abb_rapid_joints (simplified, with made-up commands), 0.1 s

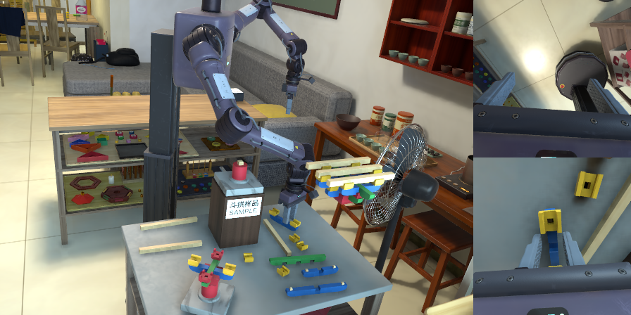R joints 36 38 -62 71 -64 -33 -40, 452 -243 38, 0 0 -100, -58 -82 0, 31. L joints -46 120 25 118 -59 7 138, 398 332 290, 0 0 -100, 0 -100 0, 110. Torso joints 900. Base. Camera 357 -1580 854, -8 91 -41, 99 14 10
T_ROB_R: MoveAbsJ [36.2,38.3,-62.4,71.1,-63.7,-33.1,-40.4], v10, fine, tool0;
T_ROB_R: g_MoveTo 31.2;
T_ROB_L: MoveAbsJ [-45.6,119.7,25.0,118.0,-59.1,7.0,137.7], v10, fine, tool0;
T_ROB_L: g_MoveTo 110.0;
Set_torso [899.8];
Set_base [0.0,0.0,0.0];

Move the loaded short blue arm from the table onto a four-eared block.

T_ROB_R: MoveAbsJ [35.9,37.2,-63.3,68.5,-61.5,-32.6,-42.8], v150, fine, tool0;
T_ROB_R: g_MoveTo 0.3;
